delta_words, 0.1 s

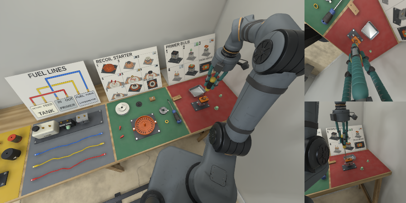R 325 532 456, 0 100 -1, -34 1 94, 31. Camera 772, 0 84 54, 100 0 0

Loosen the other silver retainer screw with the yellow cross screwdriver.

R up 6 cw 5 close 16
